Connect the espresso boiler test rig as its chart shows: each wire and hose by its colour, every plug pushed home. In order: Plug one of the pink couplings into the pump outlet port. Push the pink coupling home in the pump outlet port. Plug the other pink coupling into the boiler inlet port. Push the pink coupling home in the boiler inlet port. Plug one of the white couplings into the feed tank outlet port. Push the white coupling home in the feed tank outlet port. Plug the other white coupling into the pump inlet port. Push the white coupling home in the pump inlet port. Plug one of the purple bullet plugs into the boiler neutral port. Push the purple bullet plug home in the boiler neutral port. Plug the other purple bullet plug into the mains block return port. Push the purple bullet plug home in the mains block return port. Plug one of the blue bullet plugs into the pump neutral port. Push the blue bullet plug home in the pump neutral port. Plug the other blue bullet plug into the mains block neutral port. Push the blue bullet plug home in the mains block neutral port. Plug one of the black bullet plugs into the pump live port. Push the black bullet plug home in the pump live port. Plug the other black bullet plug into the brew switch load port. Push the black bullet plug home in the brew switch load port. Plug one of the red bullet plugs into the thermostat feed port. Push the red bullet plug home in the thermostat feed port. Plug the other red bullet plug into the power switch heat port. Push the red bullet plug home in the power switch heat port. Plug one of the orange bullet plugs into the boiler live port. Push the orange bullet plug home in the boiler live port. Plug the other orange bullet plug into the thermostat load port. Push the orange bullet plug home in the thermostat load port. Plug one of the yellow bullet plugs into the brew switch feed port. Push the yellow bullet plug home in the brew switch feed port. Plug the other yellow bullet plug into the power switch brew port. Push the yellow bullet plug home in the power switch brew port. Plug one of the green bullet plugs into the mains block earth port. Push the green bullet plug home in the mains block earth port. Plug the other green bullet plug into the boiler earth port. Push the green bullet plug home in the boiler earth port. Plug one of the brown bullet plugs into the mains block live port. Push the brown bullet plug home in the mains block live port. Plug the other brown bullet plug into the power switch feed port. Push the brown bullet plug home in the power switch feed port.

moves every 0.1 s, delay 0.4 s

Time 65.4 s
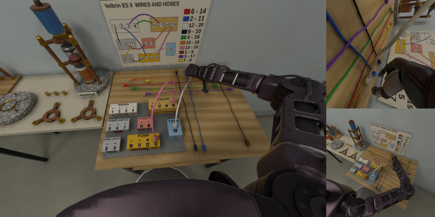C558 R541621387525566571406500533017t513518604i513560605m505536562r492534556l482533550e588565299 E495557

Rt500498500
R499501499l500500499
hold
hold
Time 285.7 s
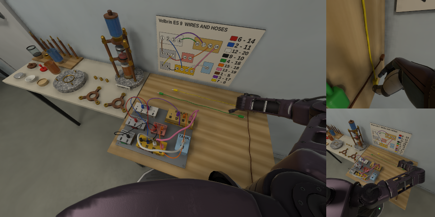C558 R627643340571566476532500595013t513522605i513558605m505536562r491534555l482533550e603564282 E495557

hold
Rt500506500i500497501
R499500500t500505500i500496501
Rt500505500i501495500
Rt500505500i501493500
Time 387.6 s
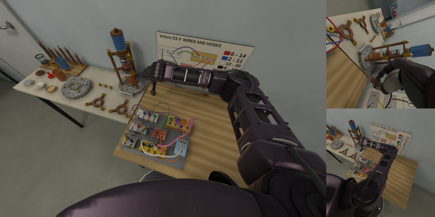C558 R483615364526585546413499550002t515529604i515548605m506537552r491536547l482535542e557571313 E495557

R473512466506501496500e458467510
R476514466505501496500e447447510
R481517469506501495500e440441504
R489526478506502495500e443464495
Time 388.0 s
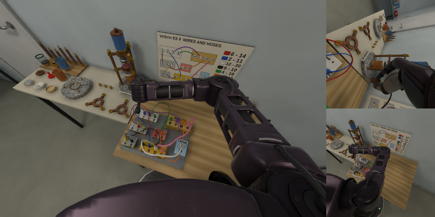C558 R471617349532578554414499552002t515529604i515548605m506537552r491536547l482535542e546576314 E495557

R495534487505502496500e458492491
R498539494503502498500e476519491
R500538498e496533494
R501533502e507538495
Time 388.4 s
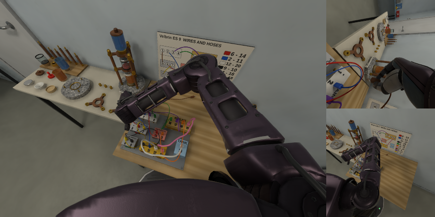C558 R463623337536571560415499552002t515529604i515548605m506537552r491536547l482535542e527560316 E495557

R503527506t500514495i501485494e511533496
R504516510e512522498
R504508511e512511500
R503502508e507506500
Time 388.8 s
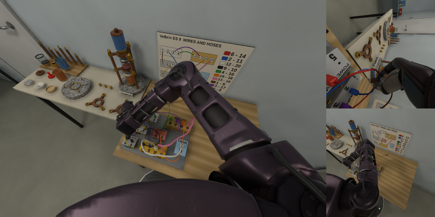C558 R462637335540568562416500554002t515529604i515548605m506537552r491536547l482535542e516564313 E495557

hold
hold
hold
hold
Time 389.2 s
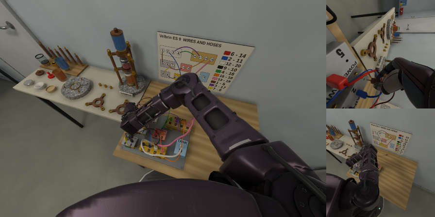C558 R464643339540568562416500554001t513529604i516548605m506537552r491536547l482535542e520573312 E495557

hold
hold
R500500498
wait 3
R499501500
R498503500501500499500e501508498
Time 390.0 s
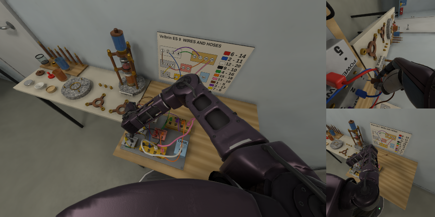C558 R464643339539568562416500554001t513529604i516548605m506537552r491536547l482535542e521574312 E495557

R498504500e503512497
R499504499e505512497
R500503500e505510497
R500504499e505510497
R500504499e504510497
